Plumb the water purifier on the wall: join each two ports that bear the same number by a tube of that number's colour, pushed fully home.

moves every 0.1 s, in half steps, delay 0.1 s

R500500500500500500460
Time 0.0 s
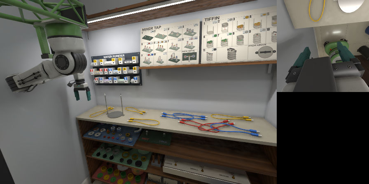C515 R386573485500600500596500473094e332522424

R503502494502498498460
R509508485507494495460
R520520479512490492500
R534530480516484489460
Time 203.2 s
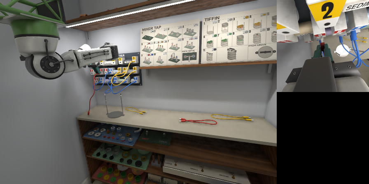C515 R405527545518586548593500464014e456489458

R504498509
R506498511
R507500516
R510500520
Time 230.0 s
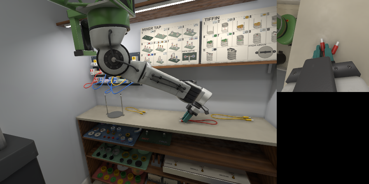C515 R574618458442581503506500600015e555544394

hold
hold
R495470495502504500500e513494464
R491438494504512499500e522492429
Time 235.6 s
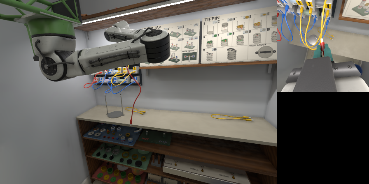C515 R476509473499581558600500501014e515492366

B495520499
B497512499
hold
hold
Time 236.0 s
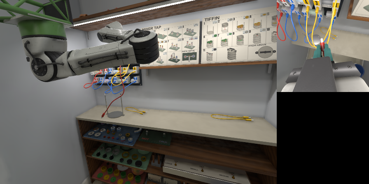C515 R469509474499581558600500501014e505492367

hold
hold
hold
hold
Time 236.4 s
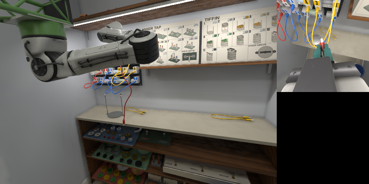C515 R469509474499581559600500501014e505492367

hold
hold
hold
hold
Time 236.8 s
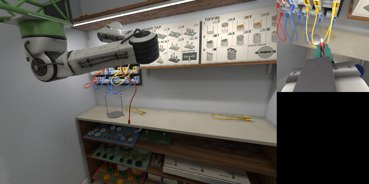C515 R469509474499581558600500501014e505492367

hold
hold
hold
hold
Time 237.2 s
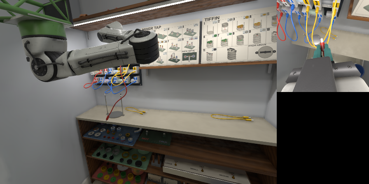C515 R469509474499581558600500501014e505492367

hold
hold
hold
hold
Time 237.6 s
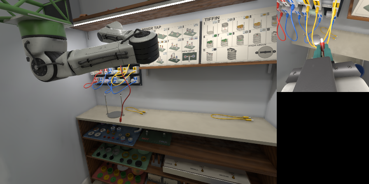C515 R469509474499581558600500501014e505492367

hold
hold
hold
hold
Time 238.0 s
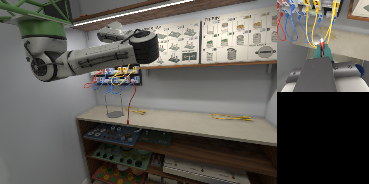C515 R469509474499581558600500501014e505492367

hold
hold
hold
hold
